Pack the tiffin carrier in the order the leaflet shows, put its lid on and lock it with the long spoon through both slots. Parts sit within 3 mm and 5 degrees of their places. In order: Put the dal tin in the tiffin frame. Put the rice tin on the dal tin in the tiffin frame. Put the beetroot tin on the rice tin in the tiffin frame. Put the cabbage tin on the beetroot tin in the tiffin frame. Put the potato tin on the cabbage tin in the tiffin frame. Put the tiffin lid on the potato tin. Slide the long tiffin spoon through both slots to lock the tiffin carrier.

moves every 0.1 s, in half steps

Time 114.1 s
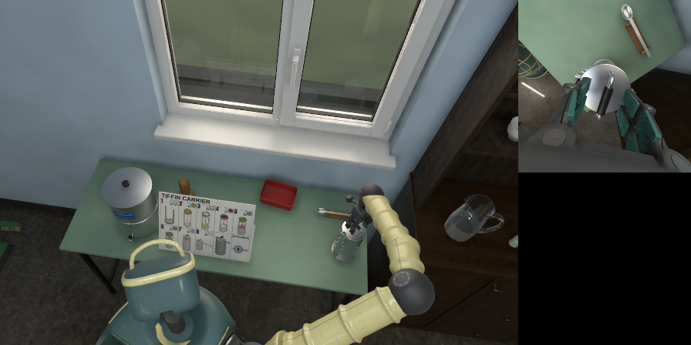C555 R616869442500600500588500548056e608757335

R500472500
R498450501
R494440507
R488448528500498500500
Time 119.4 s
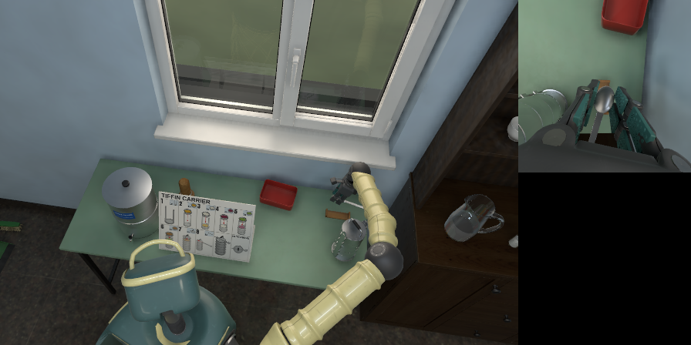C555 R607888486481598509544500590029e607790369

R576438476500548500500
R578444475500550500500
R578448475500550500500
R580454475500550500500e505468468
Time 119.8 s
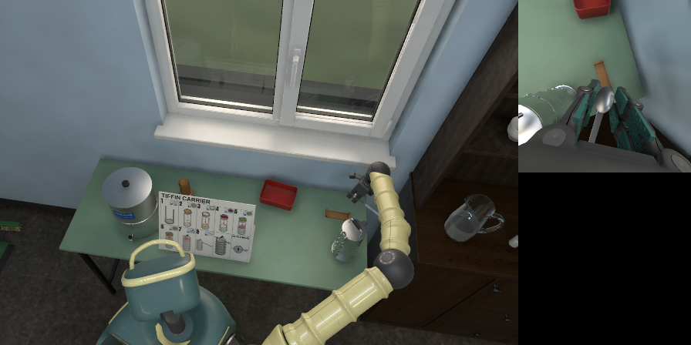C555 R622877482485598514570500572029e610783360

R580460475500552500500
R581466473498552499500
R585472473499552498500
R587476473501550498500
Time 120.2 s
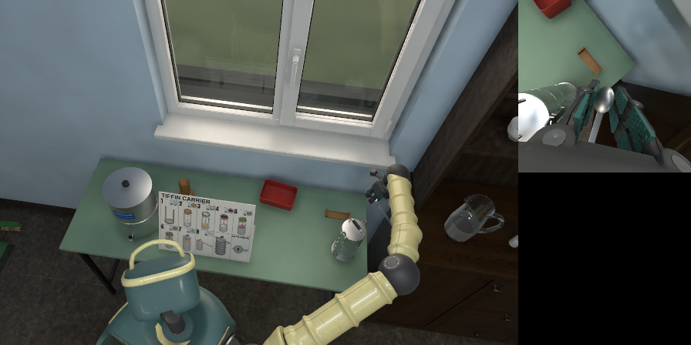C555 R642868475492598519594501535029e611778354

R583484474500548500500
R578490475500544500500e500492494
R567498478499536498500e499496498
R553500482499528498500e502502499
